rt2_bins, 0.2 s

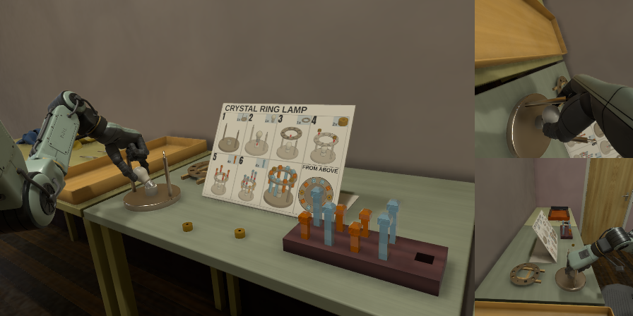R 487 423 85, 24 -38 -89, 85 53 0, 23, tips 20 27 149, 20 84 150, 8 54 76, -14 51 67. Base. Camera 155 -530 397, 56 77 -29, 79 -61 -9

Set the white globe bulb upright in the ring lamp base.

0 128 127 129 130 128 130 236 128 128 128 128 128 128 128 128 128 128 128 128 128 128 128
